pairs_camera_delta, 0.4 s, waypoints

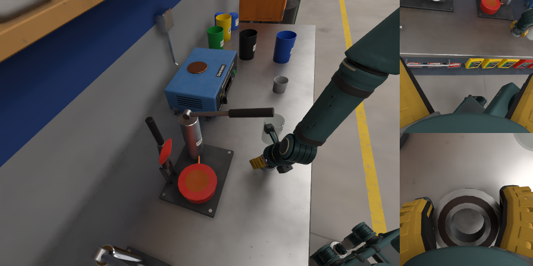R 229 89 682, -10 25 96, 89 -41 20, 61. L 422 237 -55, -63 6 77, 48 -75 45, 87. Camera 655, -11 -62 -77

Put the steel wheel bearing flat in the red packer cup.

R: position x=-99 y=+41 z=-91 rotation rx=-0.9 ry=-5.6 rz=-7.0 grip=-10 | L: position x=+0 y=+0 z=+0 grip=+1
